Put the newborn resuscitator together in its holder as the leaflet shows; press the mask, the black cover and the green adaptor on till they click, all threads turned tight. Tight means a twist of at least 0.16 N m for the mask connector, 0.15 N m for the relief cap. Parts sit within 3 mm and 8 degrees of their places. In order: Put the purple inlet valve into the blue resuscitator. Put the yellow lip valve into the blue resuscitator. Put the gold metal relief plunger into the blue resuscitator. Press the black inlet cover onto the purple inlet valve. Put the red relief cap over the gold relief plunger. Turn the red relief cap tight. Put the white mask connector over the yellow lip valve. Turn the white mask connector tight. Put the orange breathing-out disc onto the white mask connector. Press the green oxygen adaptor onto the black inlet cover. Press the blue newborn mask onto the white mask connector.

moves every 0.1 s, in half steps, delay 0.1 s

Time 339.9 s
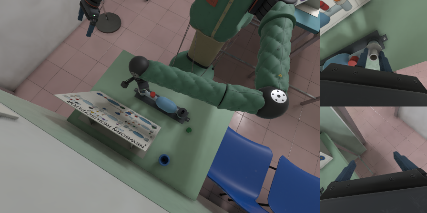C572 R408664409447579469450500587110e432668542 L488687333500600500447500585031e609619295

L502496502500394500500
L502496502500394500500
L502498502500394500500
L502498500500392500500e485492506
L502498500500394500500
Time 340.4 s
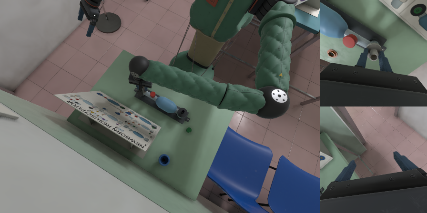C572 R408664409447579469450500587110e432668542 L488687333500600500400500501031e608617296

L504496501500402500500
L504496501500438500500
hold
hold
L502498502500500500469
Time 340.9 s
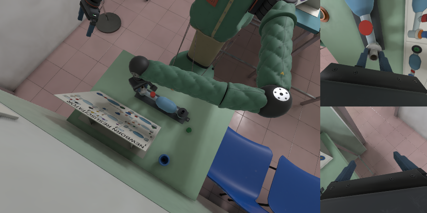C572 R408664409447579469450500587110e432668542 L488687333500600500416500446031e609616296

hold
hold
hold
L502496502500508500500
L502496502500544500500
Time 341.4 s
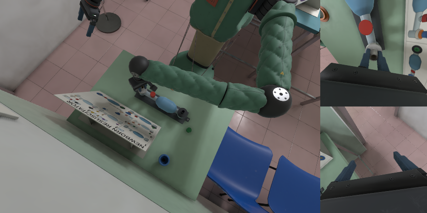C572 R408664409447579469450500587110e432668542 L488687333500600500415500447021e608616296

L502496502500584500500
L504496499500602500500
L504496499500606500500
L502498502500606500500
L502498502500606500500e490510502
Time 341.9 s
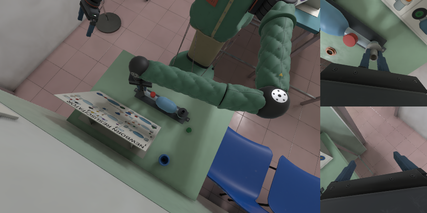C572 R408664409447579469450500587110e432668542 L488687333500600500406500534020e609618295

L502496502500608500500
L502496502500608500500
L502498502500606500500
L502496502500606500500
L504496499500604500500e491506504
